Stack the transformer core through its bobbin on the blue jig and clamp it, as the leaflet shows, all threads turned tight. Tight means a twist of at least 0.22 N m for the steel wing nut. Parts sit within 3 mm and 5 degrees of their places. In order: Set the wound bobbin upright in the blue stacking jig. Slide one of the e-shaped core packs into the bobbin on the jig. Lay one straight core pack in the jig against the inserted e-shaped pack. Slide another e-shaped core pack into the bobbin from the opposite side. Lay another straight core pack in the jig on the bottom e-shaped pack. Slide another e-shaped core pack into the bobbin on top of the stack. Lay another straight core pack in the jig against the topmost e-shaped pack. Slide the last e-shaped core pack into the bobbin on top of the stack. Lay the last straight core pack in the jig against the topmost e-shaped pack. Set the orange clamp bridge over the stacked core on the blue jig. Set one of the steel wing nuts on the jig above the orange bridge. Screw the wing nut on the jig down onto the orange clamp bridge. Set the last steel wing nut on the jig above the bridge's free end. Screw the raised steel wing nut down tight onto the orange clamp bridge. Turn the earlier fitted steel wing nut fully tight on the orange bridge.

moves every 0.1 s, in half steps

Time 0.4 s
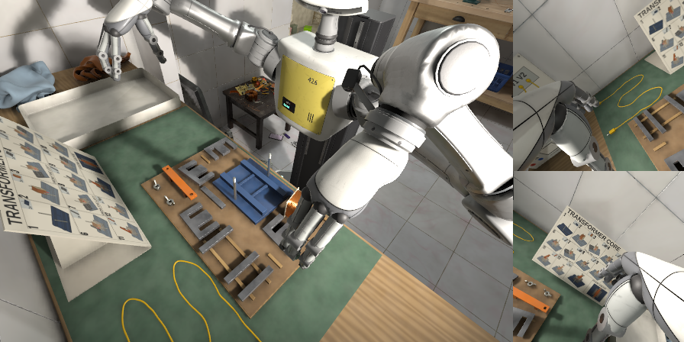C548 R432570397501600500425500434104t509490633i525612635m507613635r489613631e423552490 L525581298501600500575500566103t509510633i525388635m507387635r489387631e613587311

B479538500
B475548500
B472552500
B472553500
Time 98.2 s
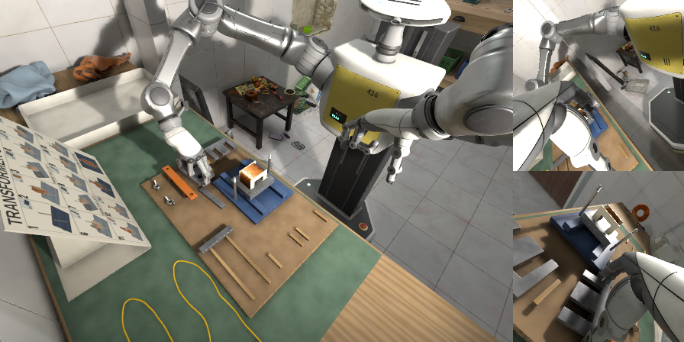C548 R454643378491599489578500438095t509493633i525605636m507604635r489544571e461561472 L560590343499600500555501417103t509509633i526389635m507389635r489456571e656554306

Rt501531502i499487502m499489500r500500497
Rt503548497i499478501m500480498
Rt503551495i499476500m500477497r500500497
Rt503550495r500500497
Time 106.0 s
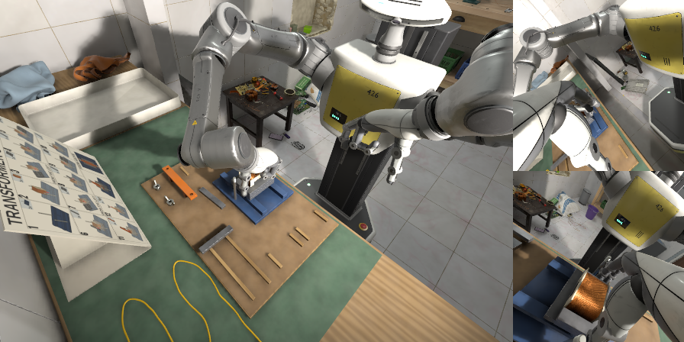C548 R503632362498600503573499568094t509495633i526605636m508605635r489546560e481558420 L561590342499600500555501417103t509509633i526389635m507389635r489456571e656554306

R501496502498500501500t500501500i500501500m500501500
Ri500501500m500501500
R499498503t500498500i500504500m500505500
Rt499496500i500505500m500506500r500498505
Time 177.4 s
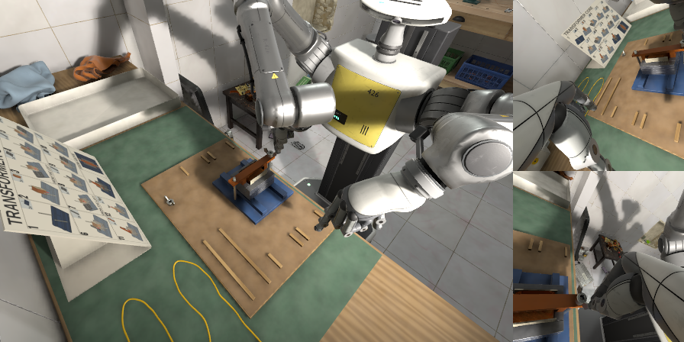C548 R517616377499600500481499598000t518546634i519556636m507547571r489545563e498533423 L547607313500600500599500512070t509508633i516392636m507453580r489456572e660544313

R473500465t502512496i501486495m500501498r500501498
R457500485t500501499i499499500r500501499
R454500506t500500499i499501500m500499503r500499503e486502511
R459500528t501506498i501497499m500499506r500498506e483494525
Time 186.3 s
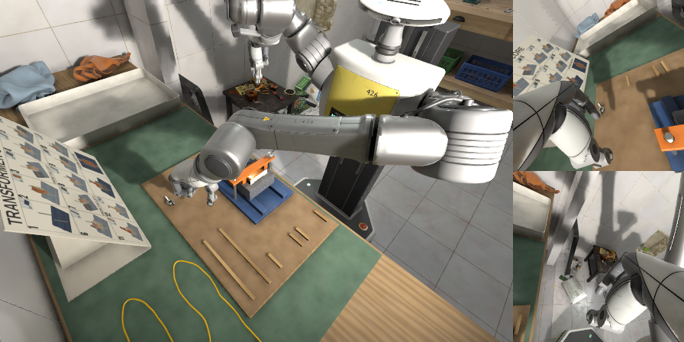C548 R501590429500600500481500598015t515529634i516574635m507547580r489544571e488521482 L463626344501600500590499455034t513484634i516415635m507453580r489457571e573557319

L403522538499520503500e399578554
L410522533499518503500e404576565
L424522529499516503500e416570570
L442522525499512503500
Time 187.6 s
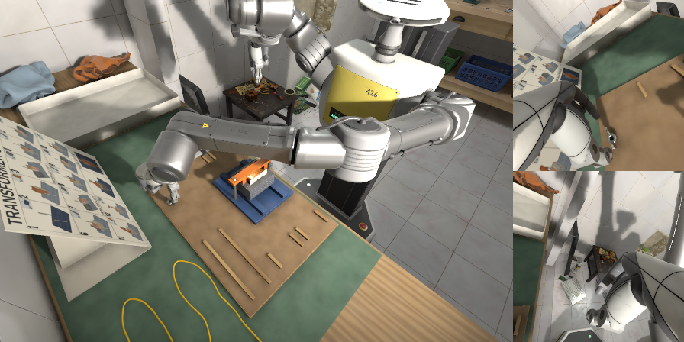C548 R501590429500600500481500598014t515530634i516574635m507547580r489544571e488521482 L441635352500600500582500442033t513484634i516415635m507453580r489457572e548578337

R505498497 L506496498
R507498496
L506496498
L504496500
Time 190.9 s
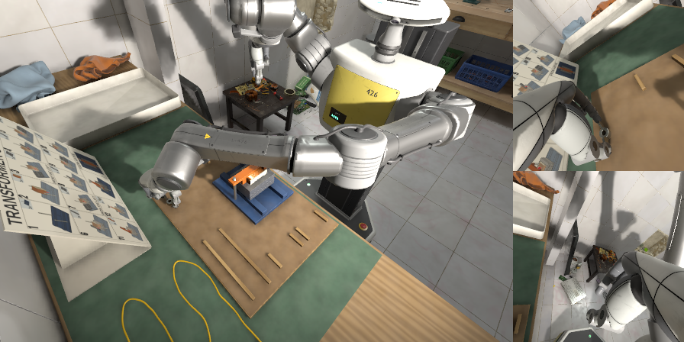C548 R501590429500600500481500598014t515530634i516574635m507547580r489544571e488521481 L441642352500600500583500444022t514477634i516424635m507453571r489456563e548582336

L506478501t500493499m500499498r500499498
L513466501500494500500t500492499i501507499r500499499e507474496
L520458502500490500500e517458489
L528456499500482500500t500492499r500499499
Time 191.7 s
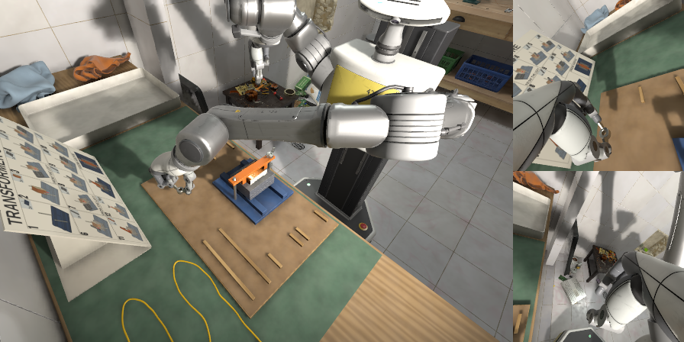C548 R501590429500600500481500598014t515530634i516574635m507547580r489544571e488521481 L453629353500600500595500468022t514477634i516424636m507452570r489454561e560559330

L556468502500464500500t500493499e540398527
L554468504500462500500t500493499e535394549
L554468504500462500500t499492499
L556470502500462500500t499492499
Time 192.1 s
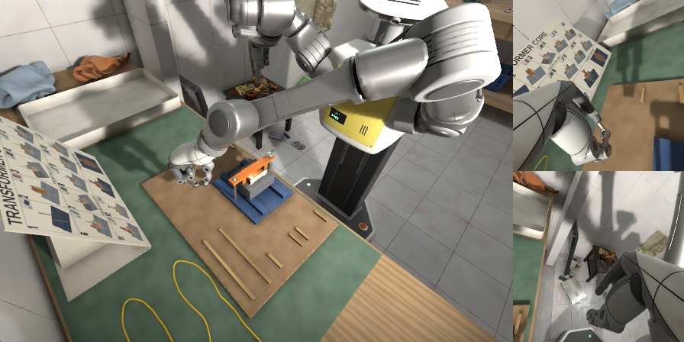C548 R501590429500600500481500598014t515530634i516574635m507547580r489544571e488521481 L464622353500600500600500495023t514477634i516424636m507452570r489454561e568537340

L556470502500462500500t499492498e529422569
L556470502502462499500t499492498e533440548
L556470502502462499500t499493498e537460517
L555472501500464500500t499493499e538472497
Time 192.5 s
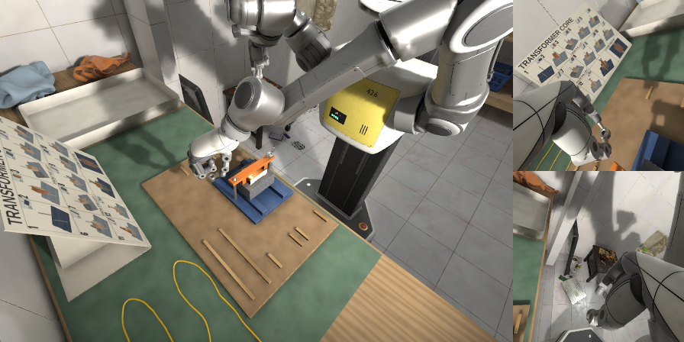C548 R501590429500600500481500598014t515530634i516574635m507547580r489544571e488521481 L475616354500600500597500522022t514477634i516424636m507452570r489454561e576522351

L553472502500464500500t499493499i501508498e537480488
L549474502500466500500t499493499e532486487
L544480503501470497500t499492499e526492486
L537486503501476497500t499492499i501507499e517492494
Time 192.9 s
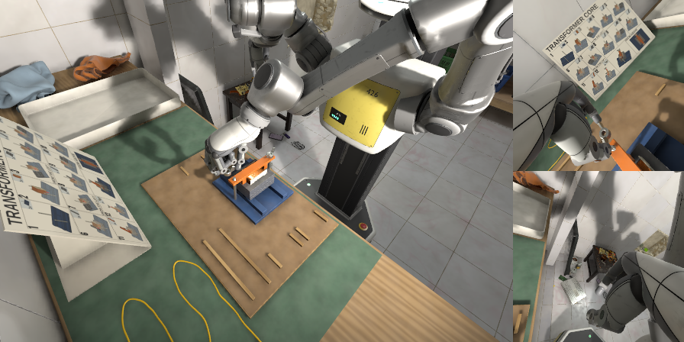C548 R501590429500600500481500598014t515530634i516574635m507547580r489544571e488521481 L484612354499600500590500544023t514477634i516425635m507452570r489454561e584518348

L530494502499480498500t499492499e509492504
L520506502500488500500t499491499e499502498
L511516502502494499500t499492499e493512488
L506512501t499492499e491512486
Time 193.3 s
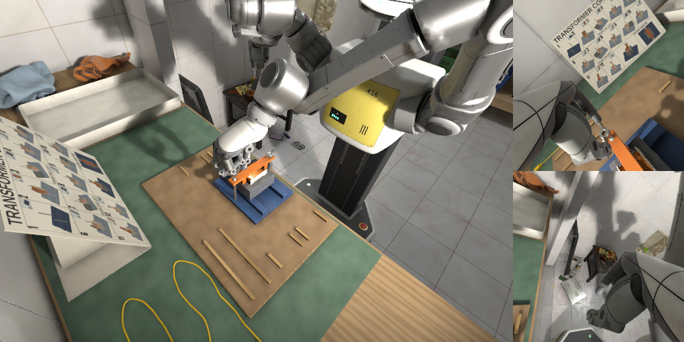C548 R501590429500600500481500598014t515530634i516574635m507547580r489544571e488521481 L488613354500600500586500551023t514477634i516424635m507452570r489454561e586517348

Lt499492498
Lt499492498
Lt499492498
L503498501498500501500t499493499
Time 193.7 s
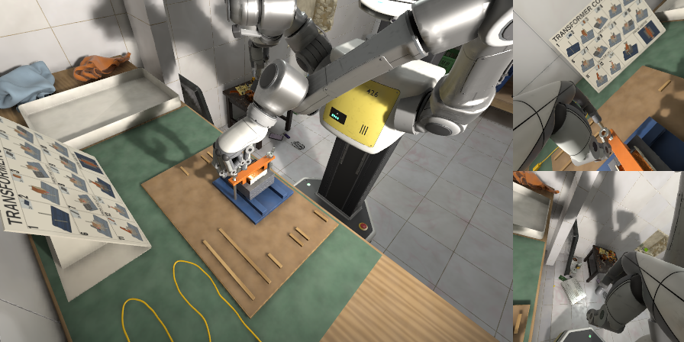C548 R501590429500600500481500598014t515530634i516574635m507547580r489544571e488521481 L488613354500600500586500551022t514477634i516424635m507452570r489454561e585518347

L504500500t499493499
L504502500498498501500t499493499
L504502500t499492499
L503502501499500503500t499492499
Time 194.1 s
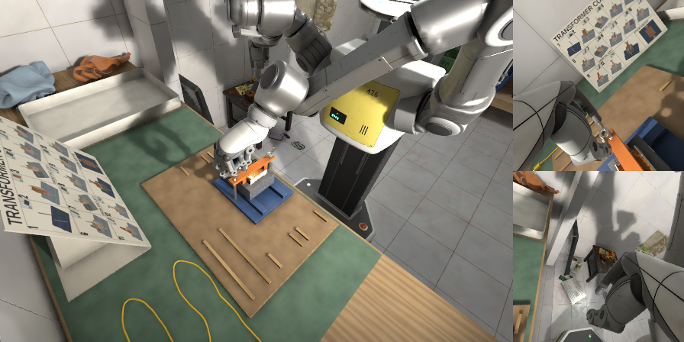C548 R501590429500600500481500598014t515530634i516574635m507547580r489544571e488521481 L488614354499600499585501552023t514477634i516424635m507452570r489454561e585518347

L503502501498500504500t499492499
L503504498t499492499
L504504500t499492499
L503506501t499492499
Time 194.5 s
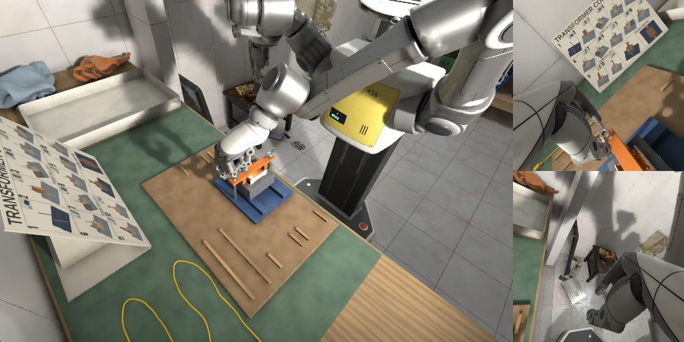C548 R501590428500600500481500598014t515530634i516574635m507547580r489544571e488521481 L488615354498600498585503552023t514477634i516424635m507452570r489454561e585518346

L503506501499500503500t499492498
L503506501t499492498
L504506500t499492498
L503504501t498492499
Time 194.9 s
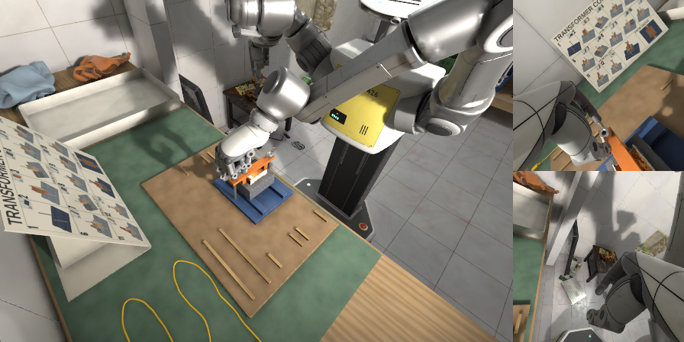C548 R501590428500600500481500598014t515530634i516574635m507547580r489544571e488521481 L488617354497600498585504552022t514477634i517424635m507452570r489454561e584519345

Lt498493499
Lt498493499
Lt498493499
Lt498493499
Lt499494499i501506499
Lt499498500i500502500
L503498501t500501500i500499500
hold
L503496501t500501500i500499500
Lt500501500i500499500
Lt499503500i500497500
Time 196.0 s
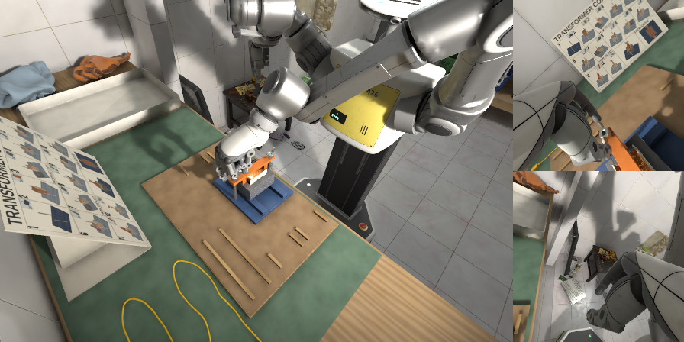C548 R501590428500600500481500598014t515530634i516574635m507547580r489544571e488521481 L488617354497600498585504552025t514478634i516422636m507452570r489454561e584519345

Lt499504500i500495500m500501503r500501503
Lt500503500m500501506r500501506
Lt500501500m500500506r500502507
L505498497t501496500i500503500m500500507r500501507
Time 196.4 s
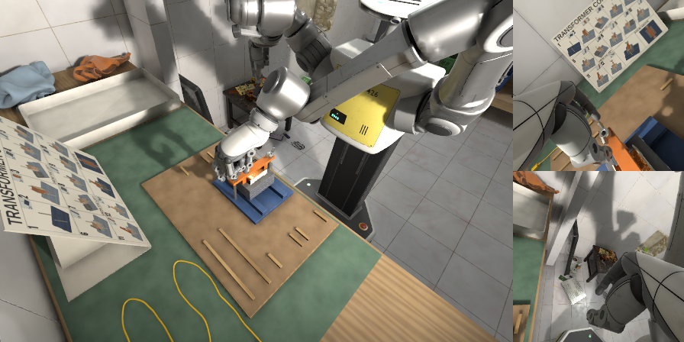C548 R501590429500600500481500598014t515530634i516574635m507547580r489544571e488521481 L488616354497600498585504552030t513482634i516417636m507453575r489456567e584519345

L510498486501500497500t501494500i500506500
L517498475502500496500e513510475
L517498475502500496500t501495500i500506500e515514464
L516498480503500498500t501496500i500506500e513516468
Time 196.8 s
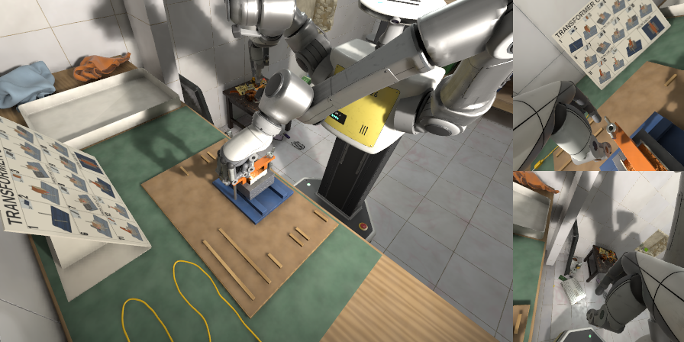C548 R501590429500600500481500598014t515530634i516574635m507547580r489544571e488521481 L490616350499600499586501552021t514476634i516423636m507453580r489456571e587520341

L510498489t501496500i500506500e505510482
Lt501496500i500506500e498506494
Lt501496500i500506500
Lt501496500i500506500
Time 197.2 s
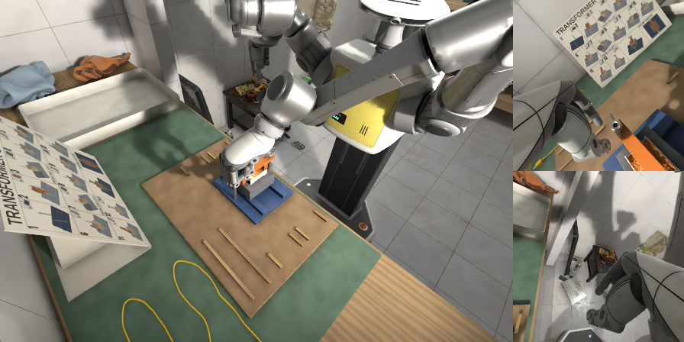C548 R501590429500600500481500598014t515530634i516574635m507547580r489544571e488521481 L491616349499600500585500552012t515471634i517431636m507453580r489456571e588521339

Lt501496500i501507500
Lt501496500i501507500
Lt501496500i501507500
Lt501496500i501507500
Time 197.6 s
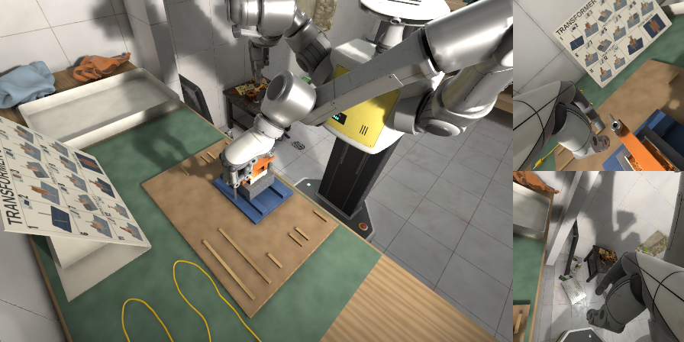C548 R501590428500600500481500598014t515530634i516574635m507547580r489544571e488521481 L491616349500600500585500552003t516466634i518439636m507453580r489456571e588521339

Lt501496500i501506499
Lt501496500i500504499
Lt501496500
Lt501496500
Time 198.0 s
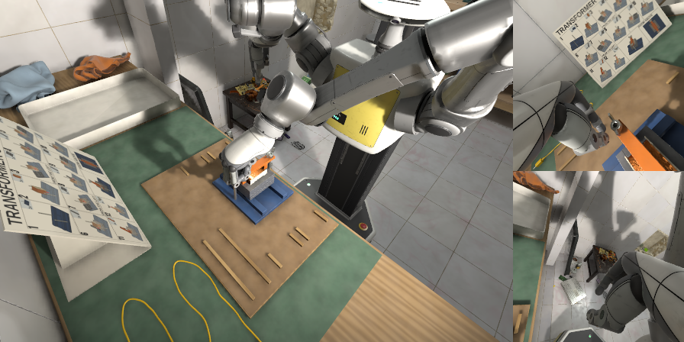C548 R501590428500600500481500598014t515530634i516574635m507547580r489544571e488521481 L491616349499600500585500552000t517461634i518445635m507453580r489456571e588521339

Lt501496500
Lt501495500
Lt501495500
Lt500497499i500503499
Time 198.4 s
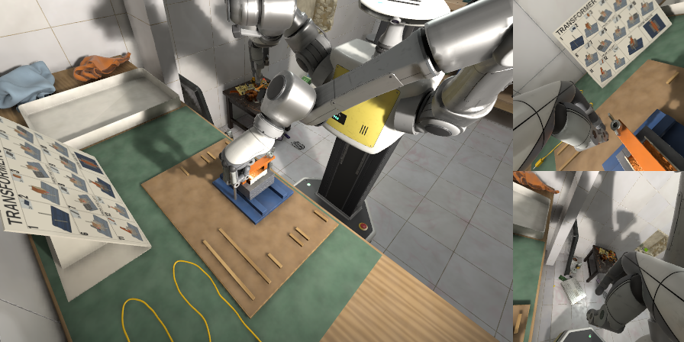C548 R501590428500600500481500598014t515530634i516574635m507547580r489544571e488521481 L491616349499600500585500552000t517457635i518444636m507453580r489456571e588521339

L499498498t500495498i501506498m500500498r500500498
L478498495m500500496r500500497
L457498496r500500497
L454498510m500500497r500500497
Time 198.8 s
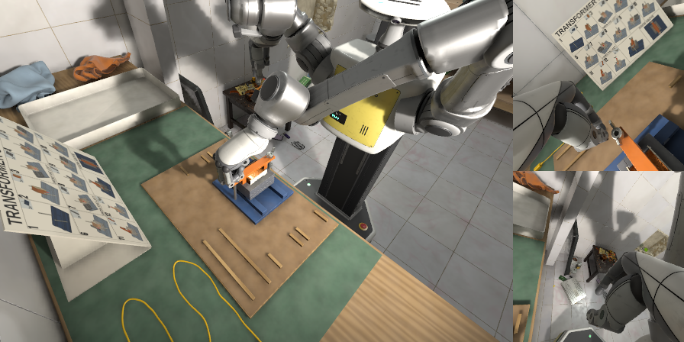C548 R501590428500600500481500598014t515530634i516574635m507547580r489544571e488521481 L486616348500600500585500552000t517457634i518445635m507453577r489456569e585523340

L467498526m500500498r500499497
L489498542m500500498
L510498550t502488496i502511496e488490526
L533498545t504481493i504519492m500500498r500500498
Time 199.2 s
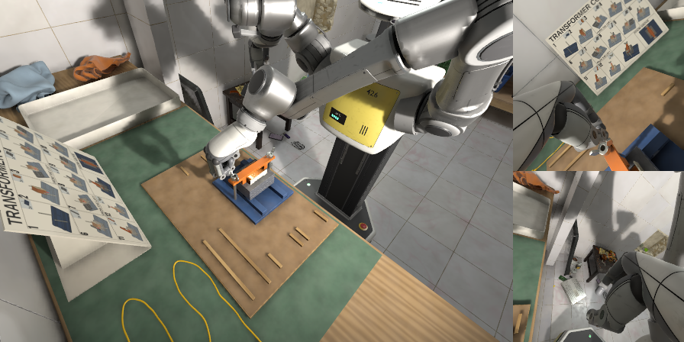C548 R501590428500600500481500598014t515530634i516574635m507547580r489544571e488521481 L483616355500600500585500552000t517456634i518444636m507453574r489455566e581522344

L548500531t502490496i502512495m500500497r500499497
L554500506t500499499i501504499m500500497
L550500482t500500499m500500497r500499498
L533500463i501503499m500499500r500501500
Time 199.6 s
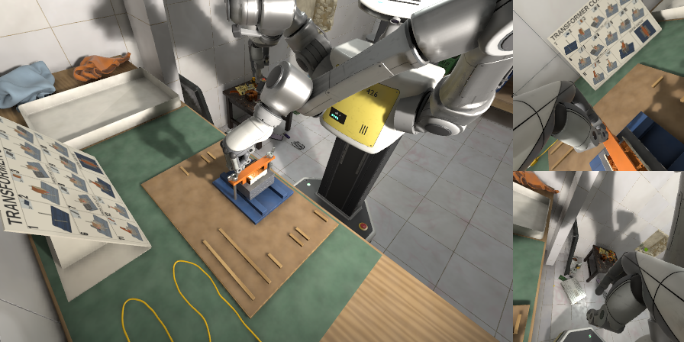C548 R501590429500600500481500598014t515530634i516574635m507547580r489544571e488521481 L492616358499600500586501552000t517457634i518444636m507453571r489454563e587520343

L512500452t501494498i501508497m500500502r500501502
L489500453t503485495i502514494m500500502e497510488
L469500458t504478492i503519491m500500499r500499500
L455500477m500499497r500499498
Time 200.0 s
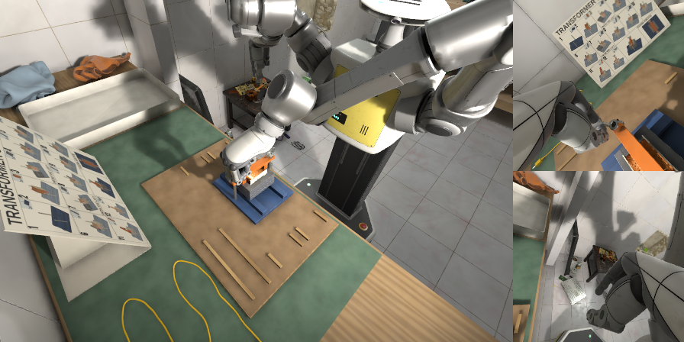C548 R501590428500600500481500598014t515530634i516574635m507547580r489544571e488521481 L490616349500600500586500552000t517457634i519447635m507452572r489455564e587521339

L451500500r500499497
L461498525i503519491m500500498
L478496540t502480492i503519491r500499498
L502496548t502480492m500500499e485492528
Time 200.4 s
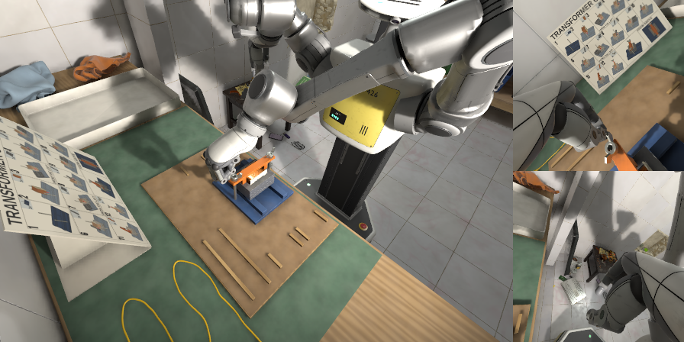C548 R501590428500600500481500598014t515530634i516574635m507547580r489544571e488521481 L482617352500600500585500552000t518455634i519447635m507452569r489454561e581523343

L524498549t502480492i503520491
L544500536500500500500t502481492
L553500516t502481492m500500499
L551500491t502481492
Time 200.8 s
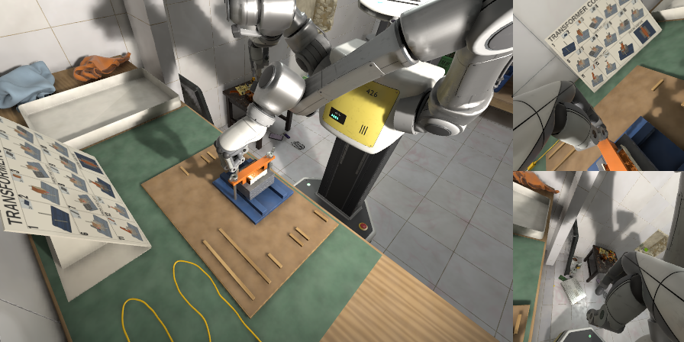C548 R501590429500600500481500598014t515530634i516574635m507547580r489544571e488521481 L489617359499600500586501552000t518454634i519445636m507452568r489453560e584520345

L541500472t503485494i503518492m500499498r500500499
L520500457t501494497i501509496m500499497r499499498
L500500451t503487495i503515494m500500499r500500499e505508482
L475500457t504480491i504520491m500500501r500500501e487512494
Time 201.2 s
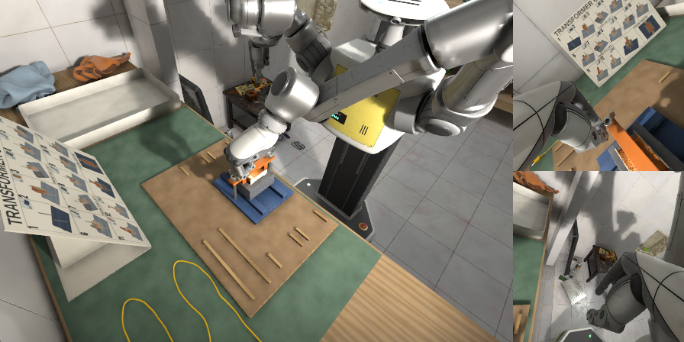C548 R501590429500600500481500598014t515530634i516574635m507547580r489544571e488521481 L493617352500600500586500552000t517457634i519447635m507451565r489453559e589520340

L458500467e471516502
L451500490t504479492
L455498514t502479492i504520491
L470496535t502481493
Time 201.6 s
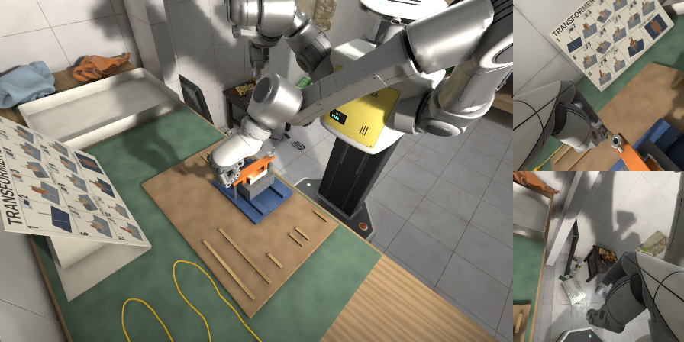C548 R501590428500600500481500598014t515530634i516574635m507547580r489544571e488521481 L484617349500600500586500552000t518455633i518448635m507451567r489453560e582523342

L491496546t501482493i503517492
L514498548t502480492i504520491
L534500542t502481492e509486514
L551500525t502481492m500501501e523484502
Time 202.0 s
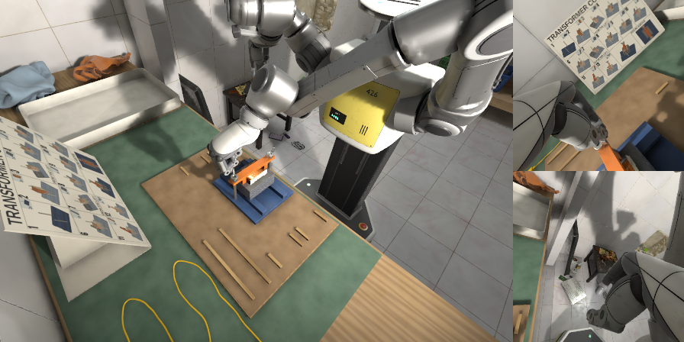C548 R501590429500600500481500598014t515530634i516574635m507547580r489544571e488521481 L485617358500600500585500552000t518454633i518444636m507451567r489453560e581521346

L556498502t502482493e531488490
L547498480t502482492
L530500462t502489496i503514495m500499498r500499498
L505500452t504483493i504520491m500499499r500500499
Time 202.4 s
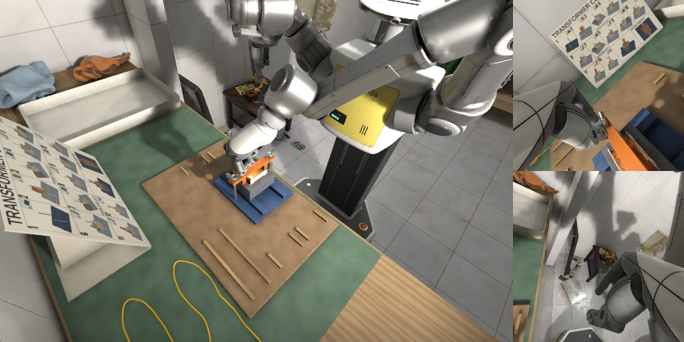C548 R501590429500600500481500598014t515530634i516574635m507547580r489544571e488521481 L493617356499600500586501552000t518455634i519445636m507451567r489453560e588519342

L485500450t502480492i503522490
L465500463t502479491i503521490r500501501
L452500481t502479491e463514509
L452498507t502479491m500501501
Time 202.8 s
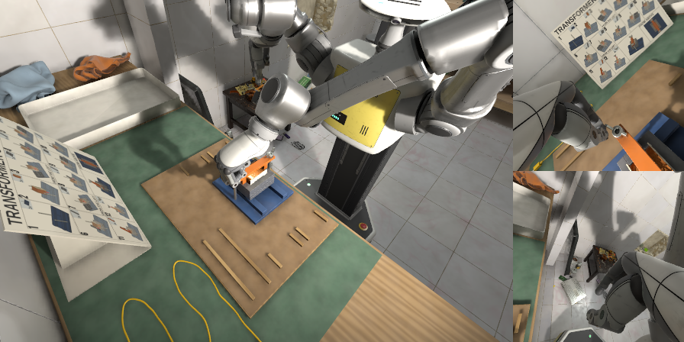C548 R501590428500600500481500598014t515530634i516574635m507547580r489544571e488521481 L487617348500600500585500552000t518454633i518447635m507451567r489453560e585522340

L463498528t502480492
L483498544t502480492
L505498549t502480492i504520491
L528498544t502480492
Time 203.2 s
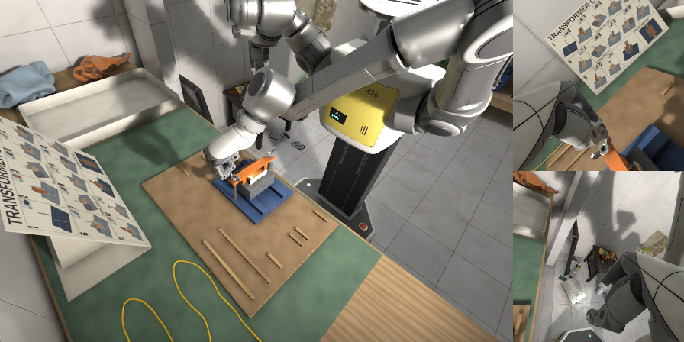C548 R501590428500600500481500598014t515530634i516574635m507547580r489544571e488521481 L482617355500600500585500552000t518454633i518445636m507452568r489453560e580522345

L545500533t502481492e517484508
L554500511t502482493
L553500490t502482492
L536500468t502490496i503515494m500499498r500499498
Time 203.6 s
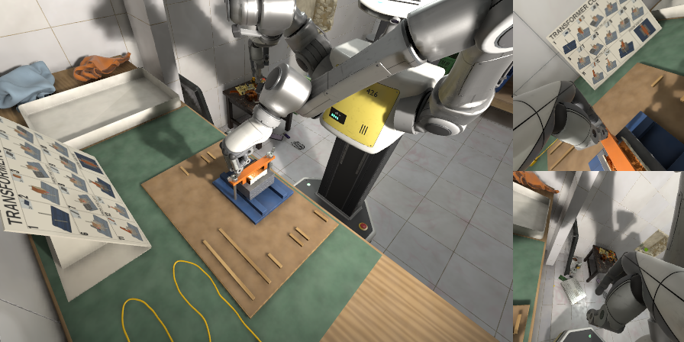C548 R501590429500600500481500598014t515530634i516574635m507547580r489544571e488521481 L492617358499600500586501552000t518454634i518444636m507452568r489453560e586519344

L516500454t502491496i503513495
L492500450t502482493i504521491m499500500r500500501
L472500456t502479491i502522490m500500501r500501501e484514494
L457500473t502479491i503521490
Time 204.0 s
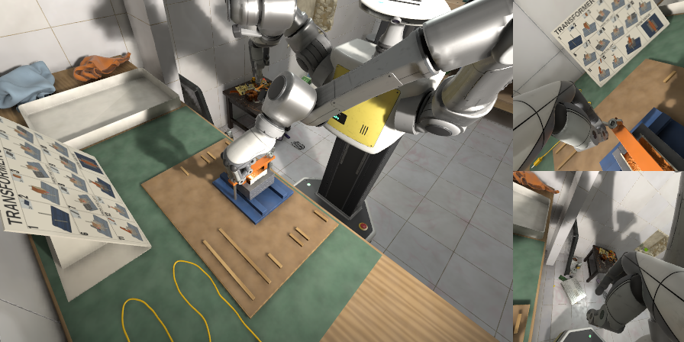C548 R501590428500600500481500598014t515530634i516574635m507547580r489544571e488521481 L491617349500600500586500552000t517456634i518446635m507451567r489453560e587521340

L451498493t502479492m500500501
L457498518t502479492
L471498537t502481492
L497498547t502480492e481496526
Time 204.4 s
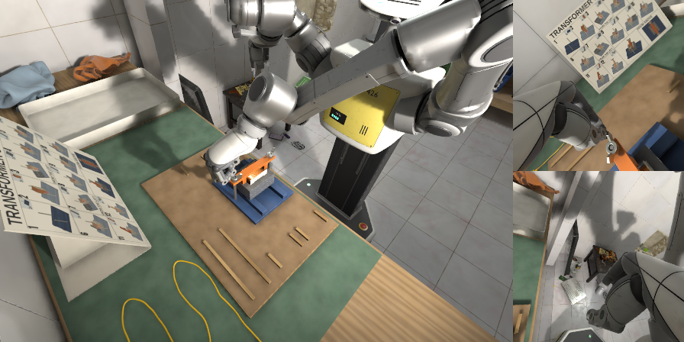C548 R501590428500600500481500598014t515530634i516574635m507547580r489544571e488521481 L482618351500600500586500552000t518455634i518447635m507451568r489454560e580523343

L519498549t502480492i504520491e496488524
L539498539t502480492
L552498522t502481492
L554500496t502482492
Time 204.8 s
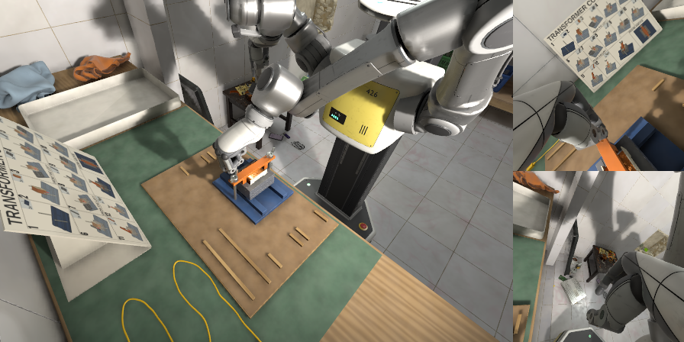C548 R501590429500600500481500598014t515530634i516574635m507547580r489544571e488521481 L488617359500600500585501552000t518453634i518444636m507451568r489454560e583520346

L546500476t503486494i504520492m500500499r500499499
L525500461t501494497i502510496m500499497r500499498
L504500450t502487495i503516494m500500499r500499500e507508481
L480500453t504480491i504521490m500500501r500500501e490510492
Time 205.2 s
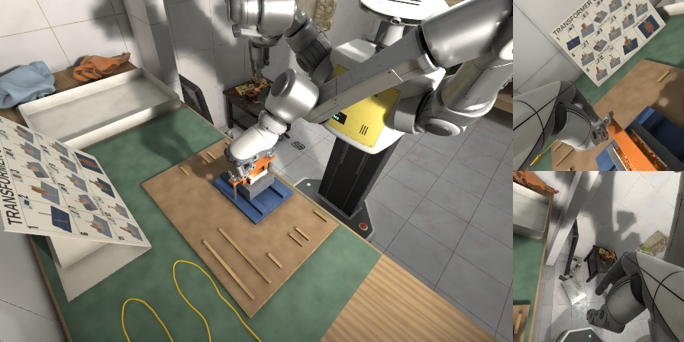C548 R501590429500600500481500598014t515530634i516574635m507547580r489544571e488521481 L493618353500600500586500552000t517457634i519446635m507450566r489453558e588520341

L461500465m500501502
L451500486
L453498508t502478492
L467498530t502481493i504520491
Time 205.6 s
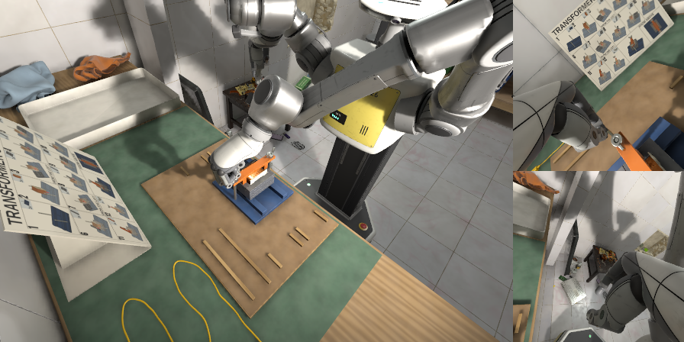C548 R501590428500600500481500598014t515530634i516574635m507547580r489544571e488521481 L484618349500600501585499552000t518455633i519447635m507451568r489453560e582523342

L482496542t502480492
L494498532t502480492
Lt502481492i504522490
Lt502481492
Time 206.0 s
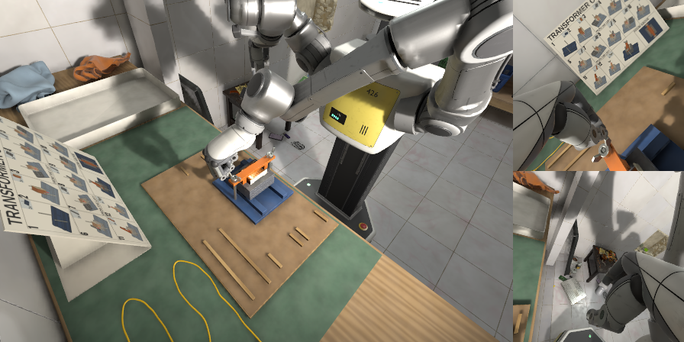C548 R501590428500600500481500598014t515530634i516574635m507547580r489544571e488521481 L481618354500600500585500552000t518454634i518445636m507451568r489453560e579523345

L504500507t502481492
L504498507t502481492i504522490r500501501
L503486505t502490495i502513494m500501503r500502503e501494509
L503474505t499506499i500496499m500501506r500503507
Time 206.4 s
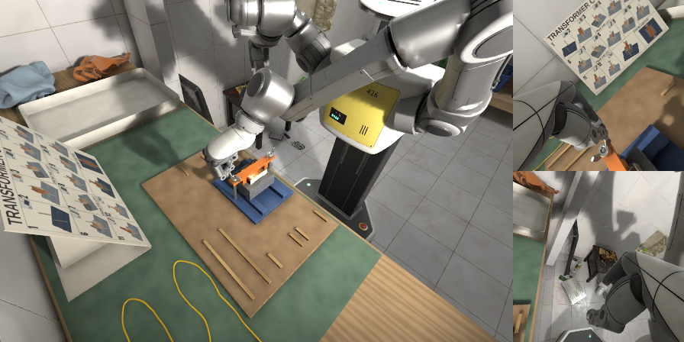C548 R501590428500600500481500598014t515530634i516574635m507547580r489544571e488521481 L481617354500600500586500552000t518454633i518444636m507452568r489454561e579522346

L510468505500506500500t497517500i498481501m500502509r500500508
L517472501500512500500t497517501i498483501r500501506
L521484496500518500500t498512501m500500503r500501505
L524496497500522500500m500500502
